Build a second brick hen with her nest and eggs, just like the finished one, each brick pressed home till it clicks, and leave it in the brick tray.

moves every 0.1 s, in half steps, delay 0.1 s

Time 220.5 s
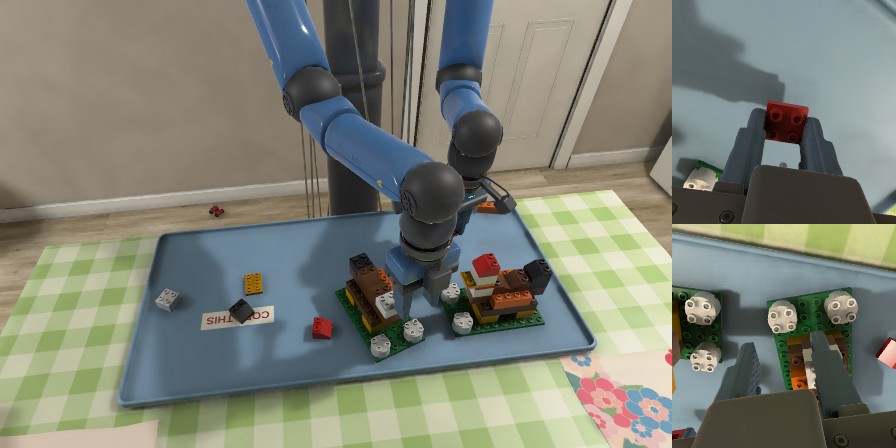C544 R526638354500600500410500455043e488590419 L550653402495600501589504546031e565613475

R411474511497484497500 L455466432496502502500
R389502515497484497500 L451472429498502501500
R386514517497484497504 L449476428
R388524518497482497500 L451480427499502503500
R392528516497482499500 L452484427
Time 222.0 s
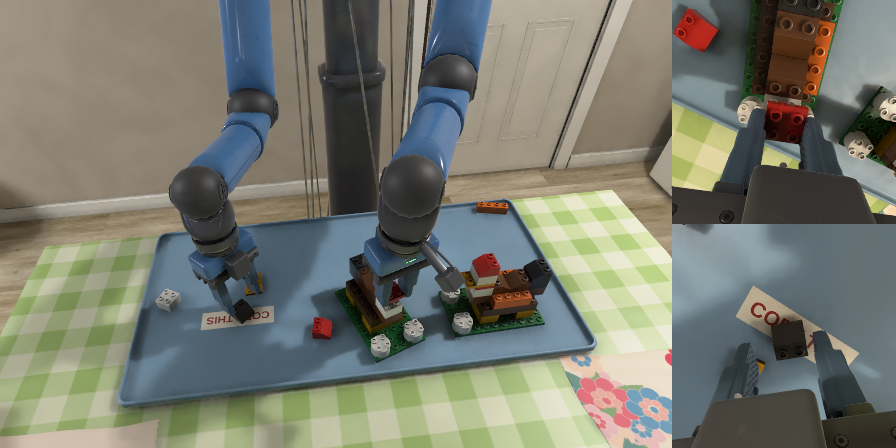C544 R453655367508599493435500424047e456609445 L518641356497600508591500542031e546588423

R497516497
L500508494
R501506497500498500500
hold
hold
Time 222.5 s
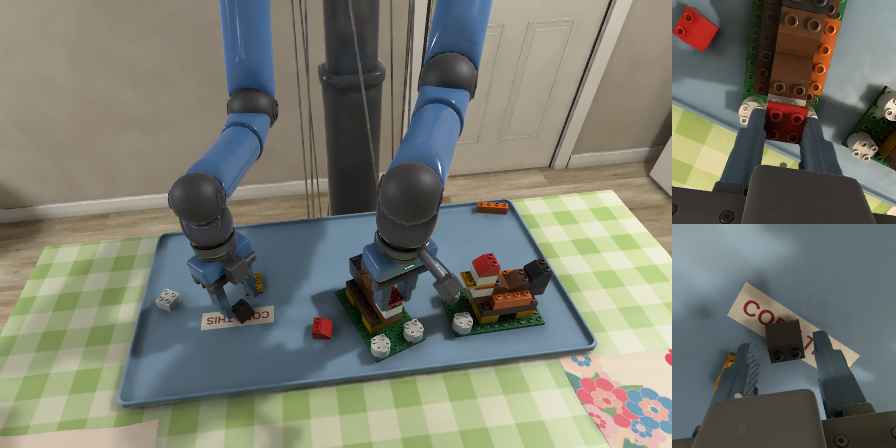C544 R452657367508599493436500423047e456610446 L518642356497600508591500542031e546588423

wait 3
L499506492
hold
L499504492
hold
hold
R498506496500502500500 L498506494
R497510497 L498508494501498502500
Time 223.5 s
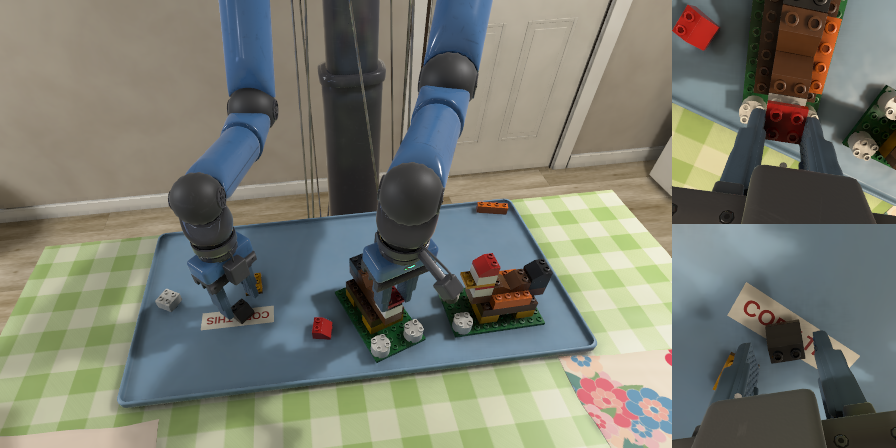C544 R452657367508599493436500423047e456610446 L518642356497600508591500542031e546588423

R499514498 L498510494
R501516497 L498512494500500500500
R500518496 L496512495
R498520496 L496512495
R498520496 L500514496
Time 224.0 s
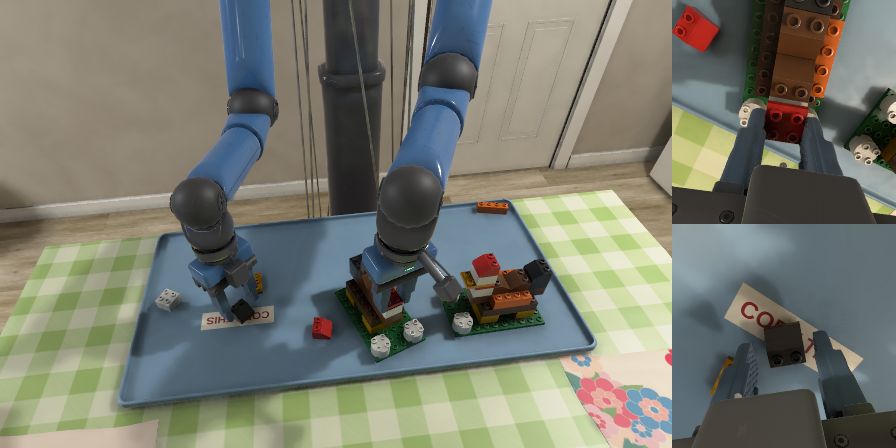C544 R452660367508599493435500424047e456610446 L517643356496600508590500543031e546588423

R501518497 L502516495
R500514496 L501524493
R500512496 L499532492
L499534492
L500532494
